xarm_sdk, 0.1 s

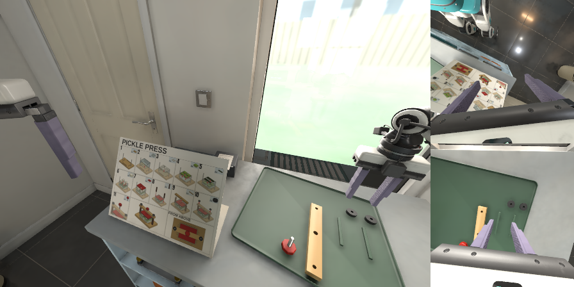R 499 -450 140, 0 0 -100, -44 -90 0, 50. L 361 356 331, 0 0 -100, -29 96 0, 128. Base. Camera 160 3 526, 86 3 -51, 3 -100 0
right.set_servo_cartesian([498.9, -450.3, 139.8, 179.9, -0.3, -26.1])
right.set_gripper_position(334)
left.set_servo_cartesian([360.7, 355.8, 330.7, -180.0, 0.1, -163.1])
left.set_gripper_position(850)
base.move(0.0, 0.0, 0.0)

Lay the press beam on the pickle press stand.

right.set_servo_cartesian([483.6, -412.5, 112.8, 180.1, -0.1, -27.1])
left.set_servo_cartesian([360.8, 355.8, 330.6, -180.0, 0.1, -163.1])
